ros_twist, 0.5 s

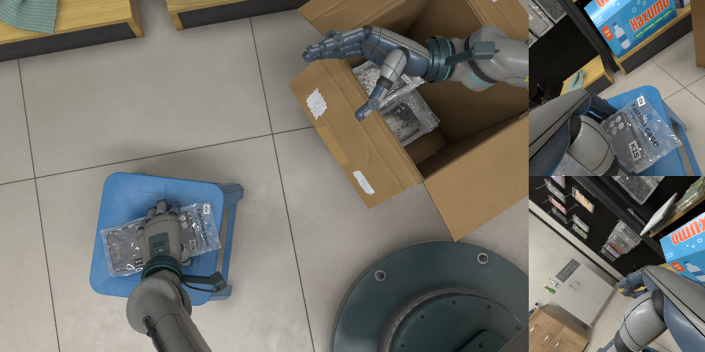R 603 -63 527, 0 100 0, 100 0 -1, 93, tips 15 -10 122, 21 103 119, 4 104 123, -13 106 120, -29 101 99. L 594 275 278, -3 -6 -100, -93 37 0, 89, tips 15 7 122, 21 -98 121, 4 -96 123, -13 -98 119, -28 -93 103. Camera 510 144 1189, 8 -6 -100, -62 -78 0

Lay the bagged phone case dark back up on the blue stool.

right_twist: {linear: {x: 0.000, y: 0.000, z: 0.000}, angular: {x: 0.00, y: 0.00, z: 0.00}}
right_gripper: {position: 0.093}
right_thumb: {thumb_x: 0.000, thumb_y: 0.000, thumb_z: 0.000}
right_index: {index_x: 0.000, index_y: 0.000, index_z: 0.000}
right_middle: {middle_x: 0.000, middle_y: 0.000, middle_z: 0.000}
right_ring: {ring_x: 0.000, ring_y: 0.000, ring_z: 0.000}
right_little: {little_x: 0.000, little_y: 0.000, little_z: 0.000}
left_twist: {linear: {x: 0.000, y: -0.001, z: -0.014}, angular: {x: 0.00, y: 0.00, z: 0.00}}
left_gripper: {position: 0.074}
left_thumb: {thumb_x: 0.000, thumb_y: 0.005, thumb_z: -0.001}
left_index: {index_x: 0.000, index_y: -0.003, index_z: -0.002}
left_middle: {middle_x: 0.000, middle_y: -0.003, middle_z: 0.000}
left_ring: {ring_x: 0.000, ring_y: 0.000, ring_z: 0.000}
left_little: {little_x: 0.000, little_y: 0.000, little_z: 0.000}
